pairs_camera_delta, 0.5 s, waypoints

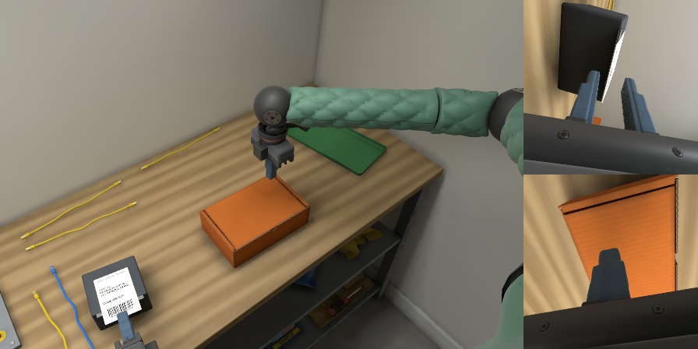R 24 -3 1076, -1 70 71, 59 58 -56, 0. L -278 304 870, -45 -52 72, -7 -79 -61, 26. Base. Camera 920, 1 -70 -72

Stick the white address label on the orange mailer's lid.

R: position x=+0 y=+0 z=+0 grip=+1 | L: position x=-10 y=-11 z=+15 rotation rx=+0.9 ry=-0.4 rz=+0.4 | base forward=+0 left=+0 turn_left=+0.0
